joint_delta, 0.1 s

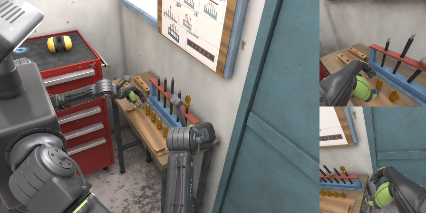R joints 40 52 -31 127 53 -68 80, 476 -136 239, 12 67 -74, 98 -18 0, 40, tips 15 19 124, 24 75 125, 6 74 125, -10 40 66, -22 39 60. L joints 3 36 -12 120 4 -69 96, 500 285 71, 52 -38 -77, -59 -81 0, 37, tips 16 -21 124, 24 -73 125, 7 -73 125, -10 -40 65, -22 -39 59. Torso joints 429. Base. Camera 78 -614 818, 39 69 -61, 87 -49 1

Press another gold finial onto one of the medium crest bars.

R500500500499500500499501t500500500i500500500m500500500r500500500l500500500 L512487487473492516495494t500493499i500502499m499503499r500500499l500500500 B500500500
